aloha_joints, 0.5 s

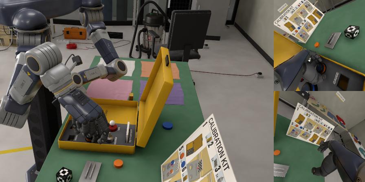R joints 65 65 -31 87 54 -103 -9, 481 -471 292, 0 0 -100, 100 0 0, 62, tips 15 8 125, 23 85 125, 6 85 125, -10 40 66, -22 39 60. L joints -33 48 -66 77 7 -92 79, 326 -230 45, -1 0 -100, -97 26 1, 44, tips 15 -17 124, 24 -76 125, 7 -76 125, -10 -41 64, -22 -39 57. Torso joints 584. Base. Camera 801 -965 771, -31 81 -50, 92 39 6
[-0.582, 0.833, -1.150, 1.344, 0.116, -1.604, 1.384, 0.45, 0.015, -0.017, 0.124, 0.024, -0.076, 0.125, 0.007, -0.076, 0.125, -0.010, -0.041, 0.064, -0.022, -0.039, 0.057, 1.135, 1.139, -0.533, 1.526, 0.936, -1.801, -0.156, 0.64, 0.015, 0.008, 0.125, 0.023, 0.085, 0.125, 0.006, 0.085, 0.125, -0.010, 0.040, 0.066, -0.022, 0.039, 0.060, 0.584, 0.000, 0.000, 0.000]

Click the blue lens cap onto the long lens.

[-0.580, 0.860, -1.125, 1.389, 0.134, -1.663, 1.360, 0.48, 0.015, -0.016, 0.124, 0.024, -0.078, 0.125, 0.006, -0.077, 0.125, -0.010, -0.040, 0.066, -0.021, -0.039, 0.060, 1.135, 1.139, -0.533, 1.526, 0.936, -1.801, -0.156, 0.65, 0.015, 0.009, 0.125, 0.023, 0.085, 0.125, 0.006, 0.085, 0.125, -0.010, 0.040, 0.066, -0.022, 0.039, 0.060, 0.584, 0.000, 0.000, 0.000]
